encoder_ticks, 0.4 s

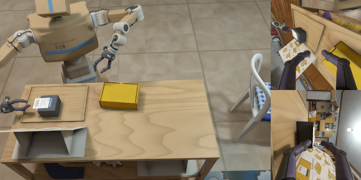R joints 78 61 -86 52 -40 89 37, 467 -357 934, 17 99 -2, 0 2 100, 27, tips 0 -22 146, 0 21 147. L joints 125 46 -101 102 -46 33 81, 454 130 1020, 17 -70 -70, 1 71 -71, 31, tips 0 24 146, 0 -23 146. Torso joints 370. Base. Camera 1477 34 2163, -56 18 -81, 35 93 -4
2941,2741,1064,2638,1597,3063,2472,27,0,-22,146,0,21,147,3470,2576,894,3208,1524,2419,2964,31,0,24,146,0,-23,146,370,0,0,2048

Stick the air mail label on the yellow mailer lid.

2913,2720,1067,2608,1615,3081,2467,27,0,-22,146,0,21,147,3470,2576,894,3208,1524,2420,2964,31,0,25,146,0,-24,147,370,0,0,2048
